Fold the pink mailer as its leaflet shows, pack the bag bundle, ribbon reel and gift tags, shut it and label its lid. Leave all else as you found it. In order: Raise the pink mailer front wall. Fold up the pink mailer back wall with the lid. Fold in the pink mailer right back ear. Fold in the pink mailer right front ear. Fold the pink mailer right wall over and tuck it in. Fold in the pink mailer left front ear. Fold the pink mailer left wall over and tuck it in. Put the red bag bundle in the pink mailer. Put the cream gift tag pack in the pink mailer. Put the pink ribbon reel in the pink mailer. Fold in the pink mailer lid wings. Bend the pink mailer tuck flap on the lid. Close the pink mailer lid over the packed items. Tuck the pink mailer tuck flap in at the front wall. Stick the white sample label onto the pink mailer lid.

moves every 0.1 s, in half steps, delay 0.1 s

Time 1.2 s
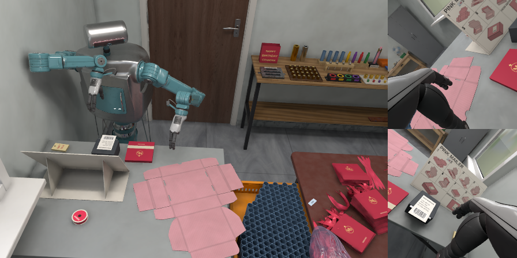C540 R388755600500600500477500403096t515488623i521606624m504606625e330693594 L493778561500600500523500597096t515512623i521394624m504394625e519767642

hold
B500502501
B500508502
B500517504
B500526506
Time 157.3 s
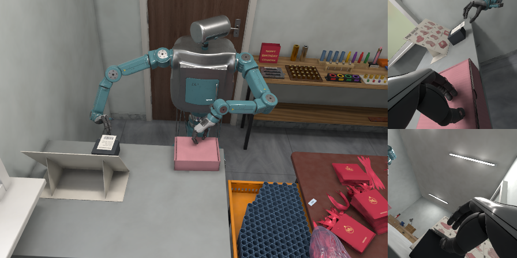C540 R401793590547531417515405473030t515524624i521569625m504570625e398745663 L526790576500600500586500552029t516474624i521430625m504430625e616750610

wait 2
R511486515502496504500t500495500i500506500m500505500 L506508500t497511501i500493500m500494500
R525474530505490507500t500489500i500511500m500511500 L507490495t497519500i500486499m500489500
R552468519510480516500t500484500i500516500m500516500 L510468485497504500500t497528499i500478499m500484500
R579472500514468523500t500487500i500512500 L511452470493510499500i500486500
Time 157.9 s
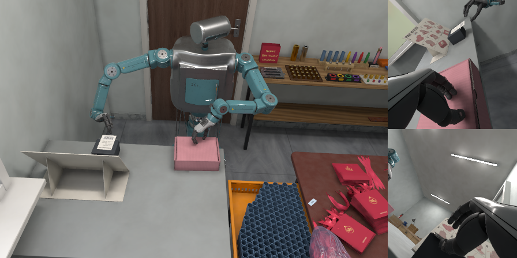C540 R403791593548533419518406472040t515520624i521574625m504574626e396741667 L527789576501600501586499552042t515481625i521424625m504424625e616749610

R593474491516462527500 L519468439489518498500t501505500i500495500m500494500
R597478486516462527500 L526494409487526497500t502496501i500502501
R601478485517468526500 L533506396484532497500t502494501
R605480483519472524500 L532508393484532497500t501496500
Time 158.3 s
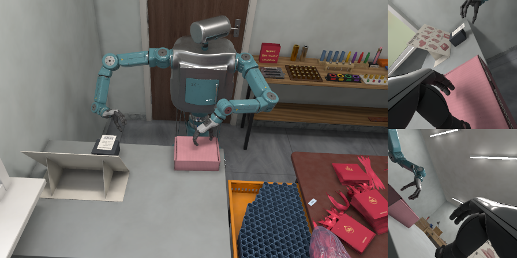C540 R422786593558551436542414470064t515507624i521586625m504586625e394732674 L531783563502600494591501541070t514497624i521412625m504413625e616745608

R607482484520478520500 L534510394484532497500i500501500
R608486483518486516500 L530514396483532495500
R608486483517492514500 L518530412484528497500
R608488483518496513500 L503546436487520497500
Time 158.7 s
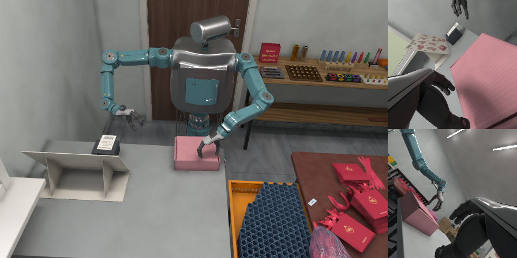C540 R444783590558567453559426467064t515507624i521586625m504586625e394729676 L538785541501599483598502518065t515493624i521413626m504413625e606743605

R608488483516500512500 L487558473493510496500
R611490483516504512500 L477558499497504497500
R611492485515508510500 L483540514
R610494487515510510500 L491520519
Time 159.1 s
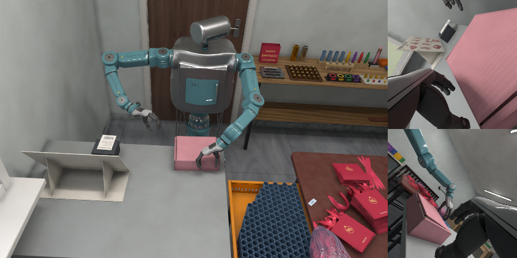C540 R467781587551578463566437459064t515507624i521586625m504586625e394730670 L536796533501598478600501508065t515493624i521414626m504413625e595746604

R610496490515514510500 L497508513
R610496490513518509500e529490406
R609500494513522509500
R608506498514526512500
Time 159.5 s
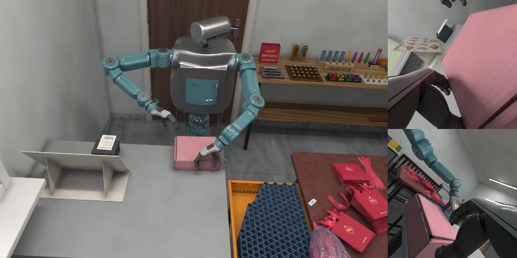C540 R490780585542585466566447447064t515507624i521586625m504586625e399729653 L535799535501598478600501508065t515493624i521413626m504413625e597748605

R609506497514528512500
R610506498512530511500e599516374
R610506498511532512500e624514377
R606506497509532511500e636514393
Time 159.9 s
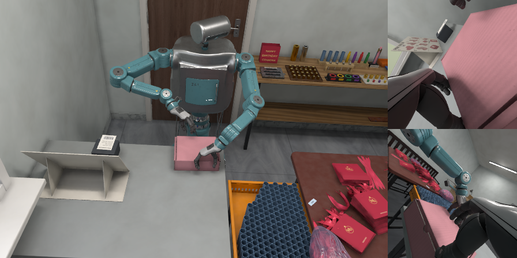C540 R513782585528591469557458430064t515507624i521586625m504586625e415732628 L535799536501598478600501508065t515493624i521413626m504413625e597748605

R585512494506524508500e617514427
R560520489503514505500 Li501500499
R539524483503506503500
R524522484
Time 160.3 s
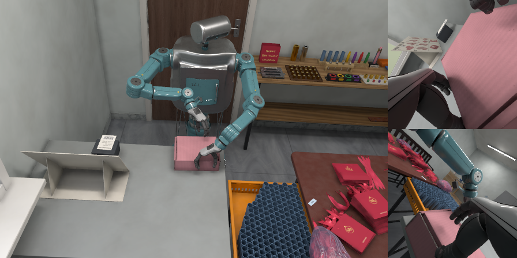C540 R531784584517594470546466418064t515507624i521586625m504586625e439735611 L535799536501598478600501508065t515493624i521414625m504413625e596748605

R511514491 Li501499500
hold
hold
hold
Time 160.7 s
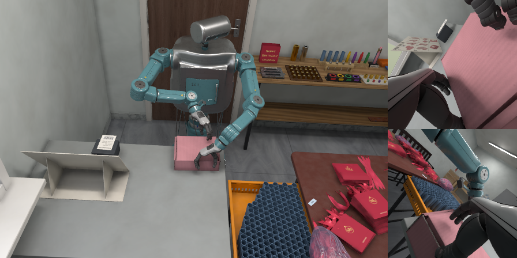C540 R534788582516594471546466418064t515507624i521586625m504586625e443737610 L535799536501598478600501508065t515493624i522413625m504413625e597748605

R498502493 Li500499501
R499502486
R500500482
R500496482
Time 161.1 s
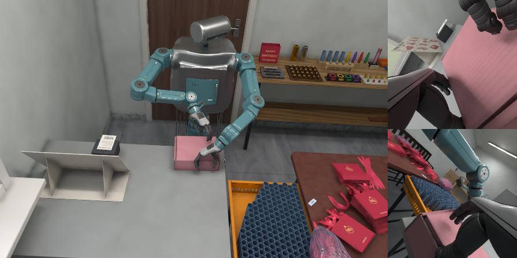C540 R534788580516594471546466418064t515507624i521586625m504586625e442737610 L535799536501598478600501508066t515493624i522412626m504413625e597748605

R499486486 Li500501500
R499474492
R500464494e501472496 Li499501500
R501458493e501466496
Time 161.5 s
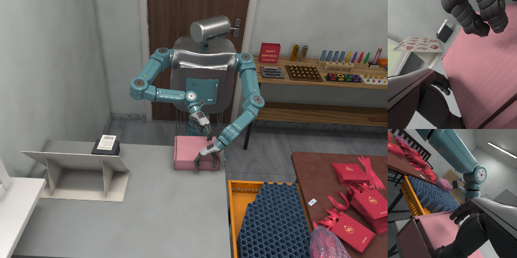C540 R534785578516594471546466418065t515506624i521586625m504586625e442735610 L535799536501598478600501508065t515493624i521413626m504413625e597748605

R501454490e500466497
R501454487e498468499
R500456484e497470500
R500456482e500470500 Li501500500
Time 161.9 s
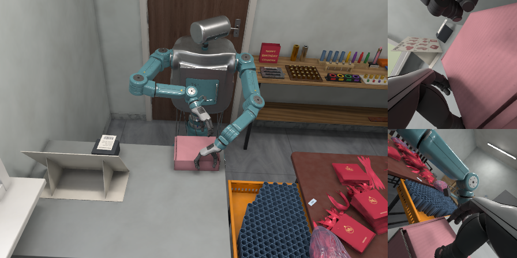C540 R534774575516594471546466418065t515506624i521586625m504586625e442728609 L535799536501598478600501508065t515493624i520413626m504413625e597749605

R499456480e499470502
R500458479e499472502
R500460476e502474501
R501462474e506476500
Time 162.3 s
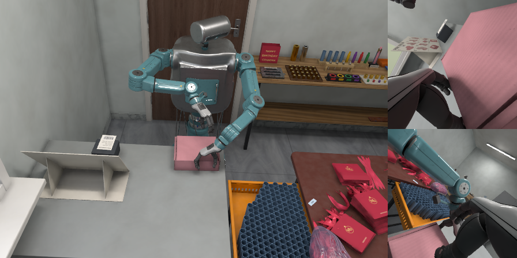C540 R534765571516594471546466418065t515506624i521586625m504586625e441722610 L535799536501598478600501508065t515493624i521413626m504413625e597748605

R501466477e502478501
R500476482
R499486489 Li500500499
hold
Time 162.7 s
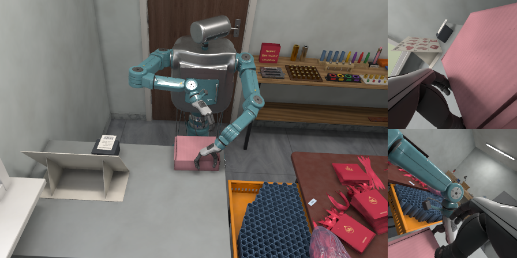C540 R534759567516594471546466418065t515506624i521586625m504586625e442717610 L535799536501598478600501508065t515493624i521413626m504413625e597748605

hold
hold
R494522516
R487546534
R479566548
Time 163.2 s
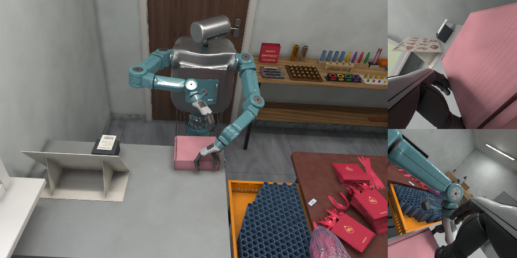C540 R534759566516594470546466418065t515506624i521586625m504586625e441718610 L535799536501598478600501508065t515493624i521413625m504413625e597748605

R477576554e476548509 Li500500501
R477580554e481552510
R479578548e484552510
R484574531e489550509 Le506494500
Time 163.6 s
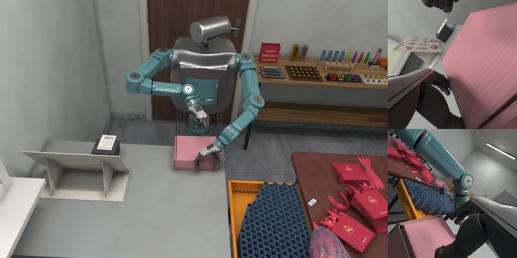C540 R529776578517594470546466418065t515506624i521586625m504586625e437728612 L535799536501598478600501508065t515493624i521413626m504413625e597748605

R489564512e495542509
R494544495e498526506
R496522483e500510503
R497508479e503500500
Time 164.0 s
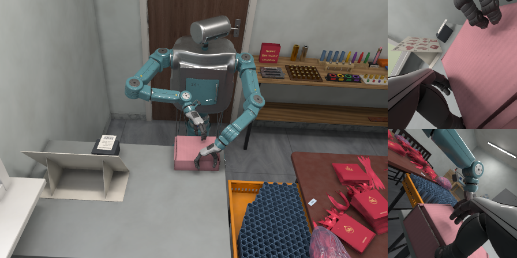C540 R527789582517594470546466418065t515506624i521586625m504586625e435737613 L535799536501598478600501508065t515493624i521413626m504413625e597747604

R500502482
hold
R501500496
hold
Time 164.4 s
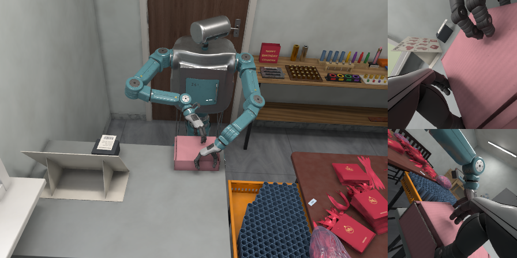C540 R526790578516594471546467418066t515505624i521586625m504586625e435737613 L535799536501598478600501508065t515493624i521413626m504413625e597748604

Li500500499
Rt499503500
R500500497
hold
R500500494t499504500
R500498494
R501494496t499505500
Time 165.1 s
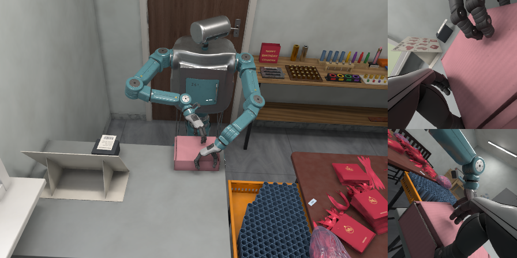C540 R527790578516594471546467418066t515505624i521586625m504586625e435737613 L535799536501598478600501508065t515493624i521414625m504413625e597748604

R500488497
R500482497t499506500 Li501499501
R500476497
R500466494t499506500
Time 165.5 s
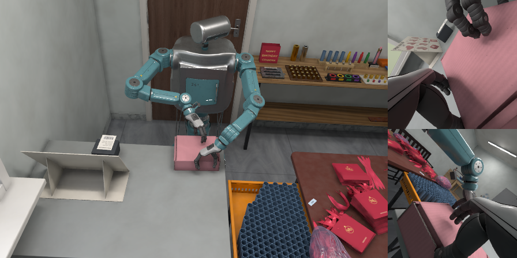C540 R527788577516594471546467418066t515505624i521586625m504586625e435735613 L535799535501598478600501508065t515493624i520413625m504413625e597747604

R501458493t499507500
R501454490e500466497 Lt501500501
R499454489e498464499 Li502500500
R501454487e501466498
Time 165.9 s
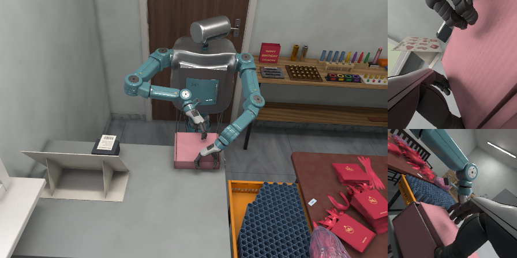C540 R527780576516594471546467418066t516506624i521586625m504586625e435730613 L535799535501598478600501508065t515493624i521413626m504413625e597748604

R500456484t498507500e500470500 Lt501500500i501499500
R501458480e500470500 Lt500496500i500501500m500502500
R500458479e499470502 Lt500491500i499505500m500503500
R500460479t499503500 Lt500489500i500507500m500504500
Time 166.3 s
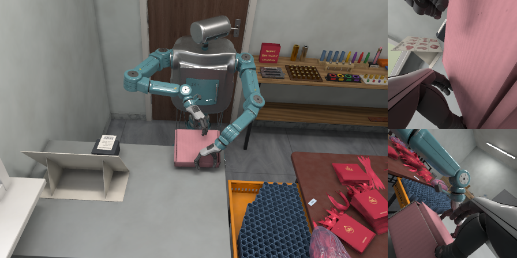C540 R527771573516594471546466418062t515509624i521586625m504586625e434724613 L535799535501598478600501508065t515493625i521413626m504414625e597747604

R500462479 Lt501492499m500502500
R501468480t500498500 Lt500507499i500497499m500497500
R502474483t501496500 Li500494500
R501486490t501496500
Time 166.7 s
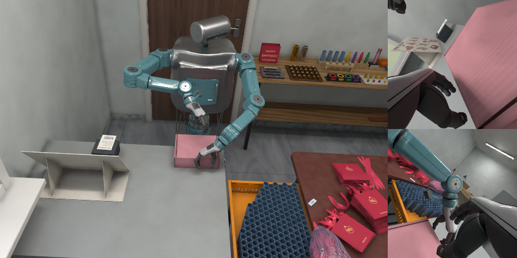C540 R527763569516594471546466418060t514511624i521586625m504586625e435719613 L535799536501598478600501508052t516484624i521419626m504416625e597747604

Rt501497500 Li500498500
hold
hold
R503518521500502500500
R507536541
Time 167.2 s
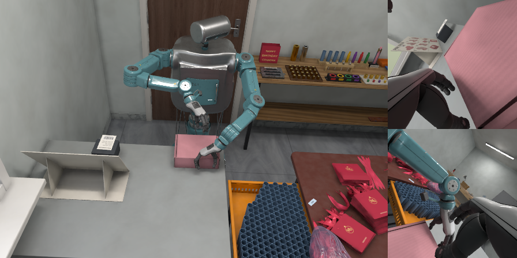C540 R527761567516594471546466418064t515507624i521586625m504586625e435718613 L535799536501598478600501508065t515493624i521414625m504413625e597747604

R511554560498502499500e509532492
R513564570497502500500
R513568573497504500500
R513570564
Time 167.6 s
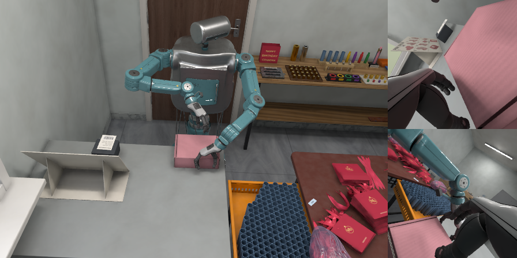C540 R529772579516594469545465418064t515507624i521586625m504586625e437724612 L535799536501598478600501508065t515493624i521414625m504413625e597748604

R511572542495502496500
R509568514491500495500e513556503 L500500500
R505558494491500495500e506542505
R503544484493500496500
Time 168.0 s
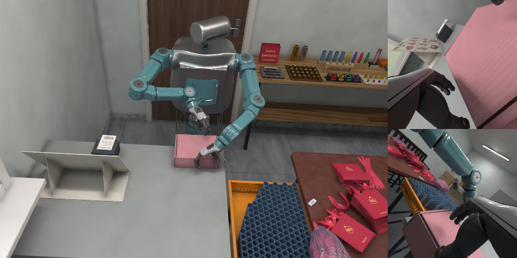C540 R531786588518592465542461418064t515507624i521586625m504586625e441738611 L535799536501598478600501508065t515493624i521414625m504413625e597748604

R501528477494500498500
R501514472
R500510476504500501500
R502514483510500506500
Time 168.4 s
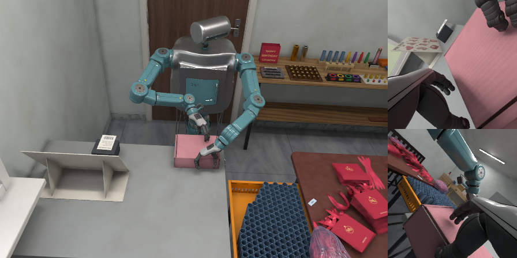C540 R532793583520590461542457420065t516506624i521586625m504586625e441742612 L535799536501598478600501508065t515493624i521414625m504413625e597748604

R502516491512500508500t499501500
R503514497512500505500
R500512500509500502500
R500508500
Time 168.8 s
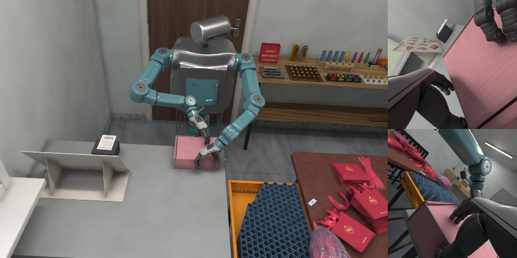C540 R532795581516593468543464417065t515506624i521586625m504587625e442741611 L535799536501598478600501508065t515493624i521414625m504413625e597748604

hold
hold
R498498509i500494500m500495500e500488497 L502488491t500493500i500506500m500506500
R493482520i500489500m500489500 L508472485t500487500i500511500m500511500
R478454528502498501500i500488500m500488500 L519448487t500487500i500512500m500512500
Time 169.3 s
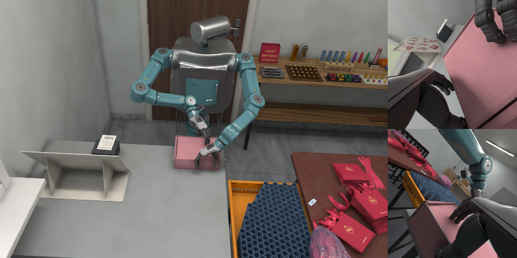C540 R532795581516594469543465417065t515507624i521586625m504587625e442740611 L535799536501598478600501508064t515493624i521414625m504413625e597747604

R457434528499496502500i500488500m500488500 L530432497500498500500t500489500i500511500m500511500
R427440516493484499500t500505500i500499500m500501500e407452546 L535424509502492501500t500498500i500502500m500501500
R405458499484472497500t500511500i500498500m501500500e371460581 L534430519506486502500t500502500i500501500m500501500
R393476489480464496500t500505500i500497500m500496500e364474610 L516452530510474504500t500498500i500502500m500503500
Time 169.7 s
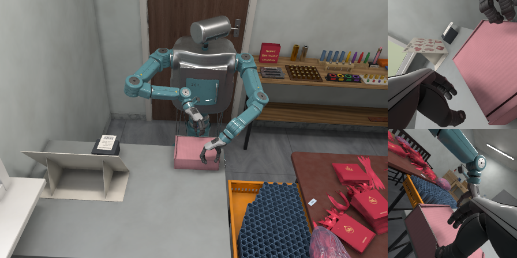C540 R523784587517593468547464420050t515508624i521572625m504574625e431732615 L540785534501598478599501510036t515478624i521428625m504427625e602742604

R388486485477462496500t500507500i500496500m500495500e380484626 L498478538513462503500i500504500m500503500
R388492485478466494500t500505500m500495500 L489498540514458505500t500499500i500502500
R389494488480470496500t500505500 L486504538516458506500t500499500i500501500m500501500
R399498494483476495500t500505500 L484506534516460506500t500494499i500504499m500503499
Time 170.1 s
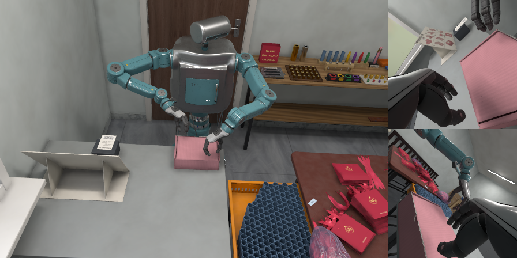C540 R500780583529587460564451441038t515517624i521569625m504571625e405728640 L541778542503599486594502534033t515478624i521430625m504429625e612740606

R409498498487482494500t500505500 L484506531513464506500t500499500i500501500m500501500
R416500501490488494500t500505500 L486506528510470504500t500496499i500503499m500502499
R424502502490494496500t500504499i500497499m500498499 L492504522509478502500t500502500i500498500m500499500
R431504503491496498500t500501500i499500500m500500501 L494502516506482502500
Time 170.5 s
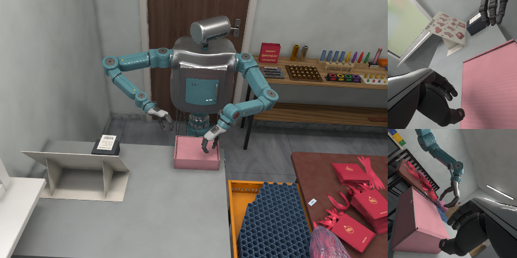C540 R481779582539581455569442456032t515523624i521569625m504570625e396732661 L538780549501600496582501558029t515475624i521432625m504431625e615741607

R432504505493496496500t500501500i500501500m500500501 L495502512506486502500t500502501i500498501m500499501
R417504507491500492500m500501500 L496502507504492501500
R400506511489502491500 Le501492498
R390508513488506489500
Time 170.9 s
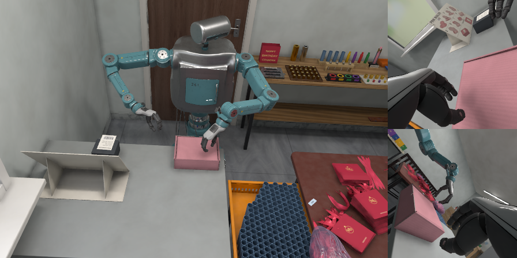C540 R465780583542576451568438462030t515524624i521569625m504569626e394732672 L537780552500600500575500566032t515476624i521430626m504430625e615741607

R389510515488508489500
R391512519488510487500
R392516520486512483500
R392520523484514478500
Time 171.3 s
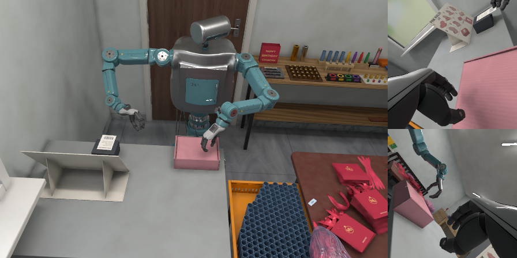C540 R441781586545568442561429464030t515525624i521570625m504570625e393727678 L537780552500600500575500566031t515476625i521430626m504430626e615740607

R394524524483518474500
R397530527482522469500
R400534527482524463500
R405536523482524463500
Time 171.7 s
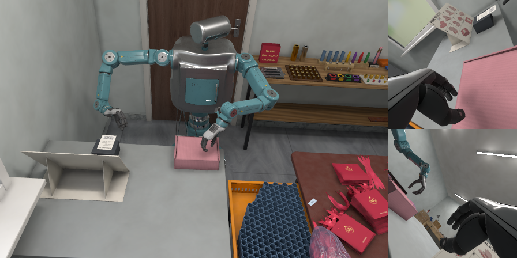C540 R421784590548554430545417467030t515525624i521570625m504570625e394731677 L537780552500600500575500566031t515476625i521430626m504430626e615740607

R417538515485522466500
R449534495490514478500
R480528477495506490500
R498516477498502496500
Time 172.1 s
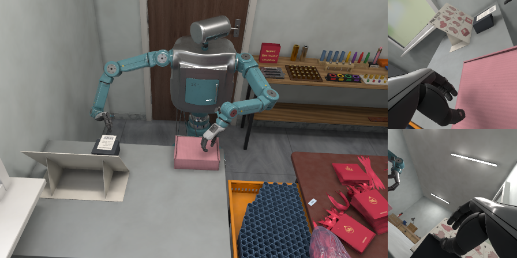C540 R400791593546532417517405473030t515525624i521570625m504570625e397745672 L537780552500600500575500566031t515476625i521430626m504430626e615740607

hold
hold
hold
R504502490t500504500i500495500m500496500
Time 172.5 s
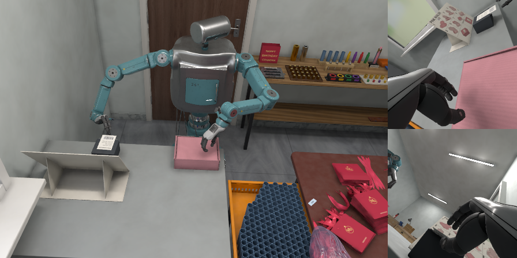C540 R400793590546530416515405474030t515525624i521570625m504570625e398749670 L537780552500600500575500566031t515476625i521430626m504430626e615740607

R506502481
R509502471t500504500i500495500m500496500
R512502465t500504500i500495500m500496500
R509500468i500495500m500496500e506506478
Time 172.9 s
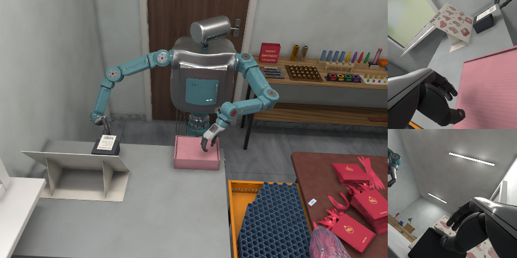C540 R401794586546530416515405474022t516528624i521565625m504566625e399750668 L537780552500600500575500566031t515476625i521430626m504430626e615740607

R505500476t500503500i500495500m500496500
R503500487t500503500i500495500m500496500
Rt499504500i500495500m500496500
R500500500t499504500i500495500m500496500
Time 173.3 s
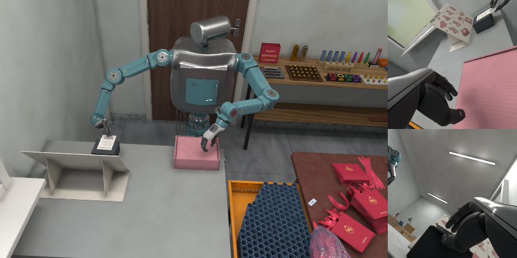C540 R403794581546530416515405474013t516532624i521559626m504561625e400751665 L537780552500600500575500566031t515476625i521430626m504430626e615740607

Rt500504500i500494500m500496500
Rt500504500i500494500m500496500
R500500500t500504500m500496500
Rt500504500i500499499m500495500
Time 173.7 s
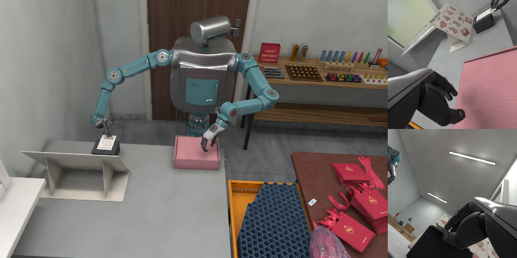C540 R403794581546530416515405474003t515537624i521553626m504556625e400751665 L537780552500600500575500566031t515476625i521430626m504430626e615740607

Rt500504500m500496500
Rt500502500i499495499m500500499
Rt501507498i499492498m500499499
Rt501512495i499489496m500498498
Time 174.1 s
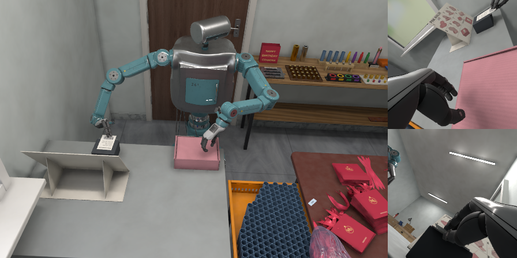C540 R403793581546530416515405474000t515538625i521552626m504553625e400751665 L537780552500600500575500566031t515476625i521430626m504430626e615740607

Rt501513495i499488496m500497499
hold
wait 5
R500492503
R499478507
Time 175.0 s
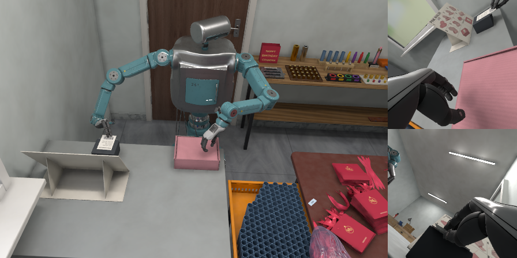C540 R403793581546530416514405474000t515540624i522551626m504552625e400751665 L537780552500600500575500566031t515476625i521430626m504430626e615740607

R494456519
R492438530
R502420534
R521414531
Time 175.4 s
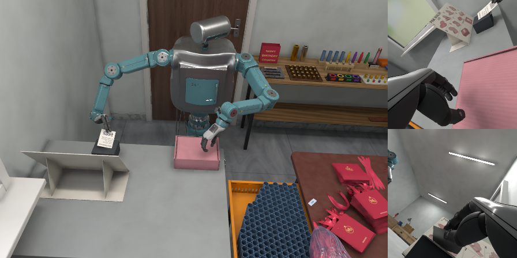C540 R402785584545530416515405473000t515540624i522550626m504553625e396743670 L537780552500600500575500566031t515476625i521430626m504430626e615740607

R556438515500498497500
R590472497500498494500
R608494486500498494500
R611500483500498494500
